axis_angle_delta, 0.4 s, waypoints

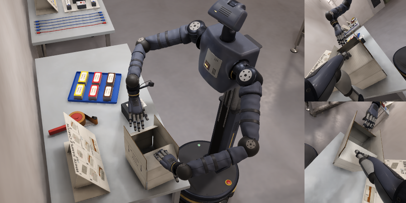R 518 -90 244, -5 -20 -98, 26 94 -21, 26, tips 56 104 74, 26 140 101, 2 148 107, -17 145 98, -40 125 83. L 525 273 216, 0 -21 -98, 0 98 -21, 96, tips 15 36 106, 21 -129 108, 5 -128 109, -13 -130 104, -30 -124 85. Base. Camera 1073 1051 1648, -35 -61 -71, -88 47 2

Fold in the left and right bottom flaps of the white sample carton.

right position: -0.1 2.7 -4.1; rotation: 0.01 0.16 0.99 0.5; gripper: 2.8; thumb: 0.0 0.0 0.0; index: 0.0 0.3 -0.4; middle: 0.4 0.7 -0.8; ring: 0.0 -0.1 0.1; little: 0.0 0.0 0.1
left position: 0.1 -2.7 -4.2; rotation: 0.99 -0.04 -0.15 0.2; thumb: 0.1 0.0 0.0; index: 0.0 -0.2 -0.1; middle: -0.1 -0.4 -0.1; ring: 0.0 -0.1 0.0; little: 0.0 -0.1 -0.1
base: 0.0 0.0 0.0
